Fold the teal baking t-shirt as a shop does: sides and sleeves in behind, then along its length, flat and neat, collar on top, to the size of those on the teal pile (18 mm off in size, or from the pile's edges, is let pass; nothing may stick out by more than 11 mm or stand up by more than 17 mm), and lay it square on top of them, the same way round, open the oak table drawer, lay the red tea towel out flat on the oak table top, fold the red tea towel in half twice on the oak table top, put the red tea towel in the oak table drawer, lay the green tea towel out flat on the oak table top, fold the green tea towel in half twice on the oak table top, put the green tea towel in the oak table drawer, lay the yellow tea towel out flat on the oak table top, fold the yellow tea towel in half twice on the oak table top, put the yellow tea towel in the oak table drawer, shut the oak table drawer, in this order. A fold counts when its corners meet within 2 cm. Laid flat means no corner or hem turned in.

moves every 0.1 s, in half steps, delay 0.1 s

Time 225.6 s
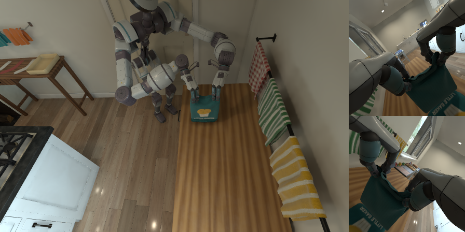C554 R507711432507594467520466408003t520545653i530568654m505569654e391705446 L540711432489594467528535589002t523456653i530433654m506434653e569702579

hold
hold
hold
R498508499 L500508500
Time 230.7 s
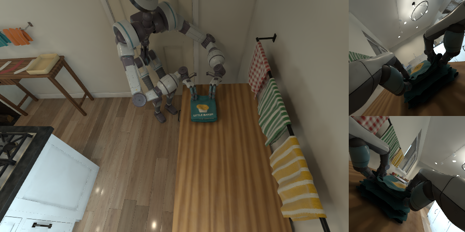C554 R509760478515572432515430430003t520547653i530570654m505570655e396752480 L542762479479572433522570568002t523456653i530432654m505434653e555741643

Li499513495
hold
hold
R500504496e496506507 L499500497
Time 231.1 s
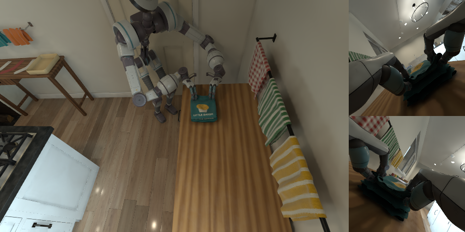C554 R509761479515571431515429431003t520547653i530570654m505571655e395754481 L542763480478571433522571567002t523455653i530432655m505434653e553742644

R500502496t503514495i500489496m501493497e491512513 L499498497t500486496i500510496m501502499
R502500494t502505498i500497498m501498498e492512516 L500496496t499494498i500502498m501497500
R502498494t501499500i500501500m501500499e493512515 L499494494t498500500i500497500m500495501
R503496492t501495500i500505500m500505499e493512515 L499492494t498505501i500493500m500492501
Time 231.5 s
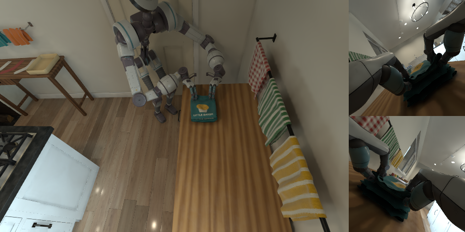C554 R509761479515571431515430431004t520546653i530570654m506571655e394756484 L542762479479571433522571567003t523455653i530431655m506432654e553742643

R502494494t501496501i500503501m500503500e493512515 L499492494t498503501i500496500m500495501
R502492494t501493501i500506500m500506500e493512515 L499494494t499506501i500493500m500494501
R502494494i500502500m500502500e493514515 L498496496t500502500i500498500m500499500
R500496496t500492500i500504500m500504500e494514517 Lt500504500i500496500m500497500
